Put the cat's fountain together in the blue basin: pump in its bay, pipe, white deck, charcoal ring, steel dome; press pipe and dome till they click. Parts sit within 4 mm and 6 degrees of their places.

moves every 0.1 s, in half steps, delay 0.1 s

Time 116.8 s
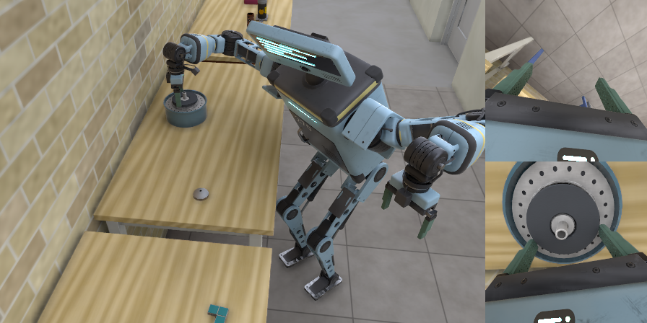C540 R435745650500600499504499400107e491705702 L607706438500600499554500416110e667666484

R500510500
R500510500
R500510500
R502512501
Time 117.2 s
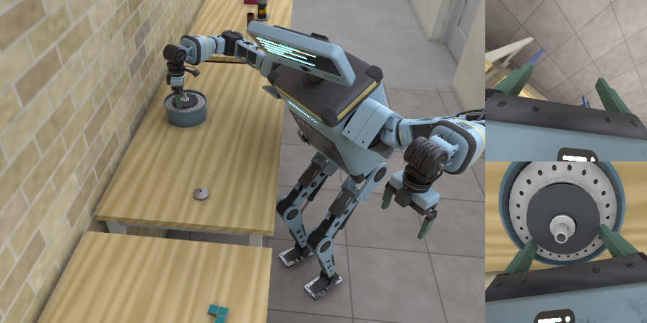C540 R435747650500600499504499400107e491705702 L607706438500600499554500416110e667666484

R502512501
R500500500
hold
hold
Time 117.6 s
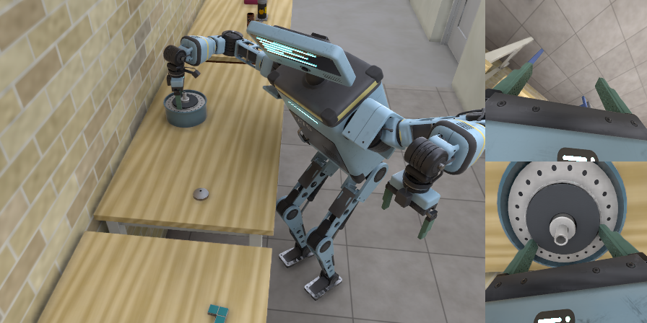C540 R435748650500600500504500400107e491705702 L607706438500600499554500416110e667666484

hold
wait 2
R500500500500500500510
hold
R499498502
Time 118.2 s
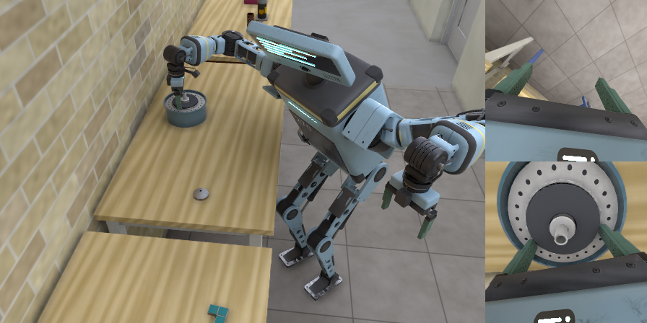C540 R435748650500600500504500400110e491705702 L607706438500600499554500416110e667666484

R496492501
R492484500
R492464498
R497444497
